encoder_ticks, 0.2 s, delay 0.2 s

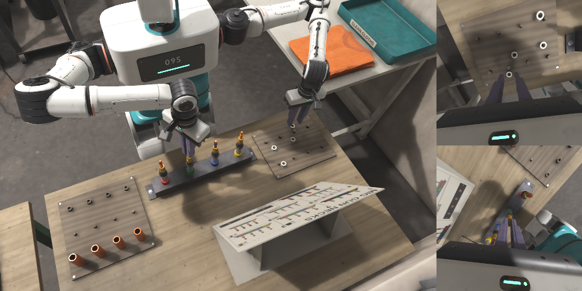R joints 121 19 -102 107 -62 81 143, 365 -33 173, 0 0 -100, -87 -50 0, 9. L joints 81 94 -84 128 89 -87 -151, 308 402 45, 0 0 -100, -8 -100 0, 30. Torso joints 353. Base. Camera 831 -149 991, -47 22 -85, 37 93 3
3423,2269,889,3266,1339,2973,3671,9,2967,3119,1092,3500,3058,1059,329,30,353,0,0,2048

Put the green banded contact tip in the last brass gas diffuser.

3411,2268,878,3275,1324,2958,3677,0,2967,3119,1092,3500,3058,1059,329,30,353,0,0,2048
